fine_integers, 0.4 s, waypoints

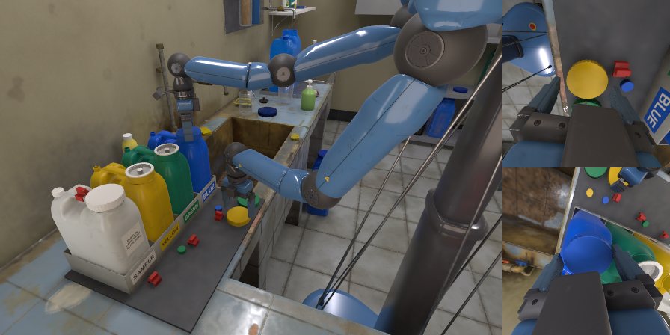R 696 -50 625, 0 0 -100, -53 85 0, 94. L 488 4 381, 0 0 -100, 99 -17 0, 94. Base. Camera 148 698 1039, 33 -78 -53, -93 -38 -1
69589,-5044,62482,-8703,30157,8,9400,48839,439,38073,-24006,-20200,-17,9400,0,0,0

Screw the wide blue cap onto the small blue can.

69727,-4695,62390,-18397,25379,118,9400,48845,447,38081,-24009,-20204,-19,9400,-1,-1,0
